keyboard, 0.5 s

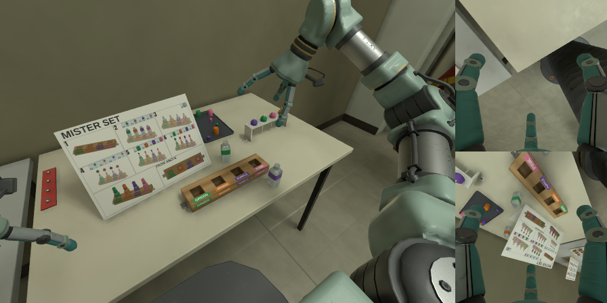R 113 263 539, -42 90 10, -56 -16 -81, 142, tips 0 -82 147, 71 41 147, -71 41 147. L -365 372 130, 0 100 0, 85 0 52, 142, tips 0 82 147, 71 -41 147, -71 -41 147. Base. Camera 582, 0 64 77, 100 0 0

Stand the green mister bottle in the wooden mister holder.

R> d26 f47 s2 k3 e2 l11
